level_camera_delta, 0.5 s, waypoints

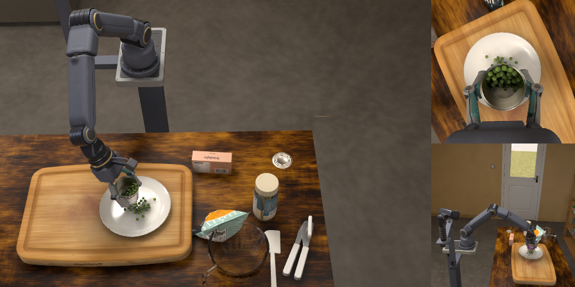R -255 1314 862, 42 89 -17, -36 -1 -93, 62. Camera 1430, -1 79 62, 100 2 0

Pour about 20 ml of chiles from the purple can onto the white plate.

R519536497496504486494
